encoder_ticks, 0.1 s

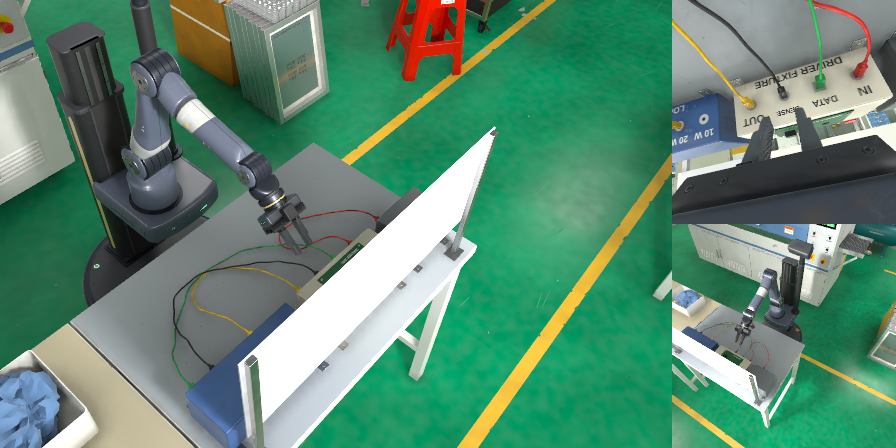R joints -3 23 84 -5 26 7, 651 21 127, 73 0 -69, 0 100 0, 31. Torso joints 309. Base. Camera 1277 -707 1345, -38 53 -76, 76 64 6
2015,2315,3004,1989,2345,2124,31,309,0,0,2048

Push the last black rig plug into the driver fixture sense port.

2012,2242,3047,1989,2376,2125,31,309,0,0,2048
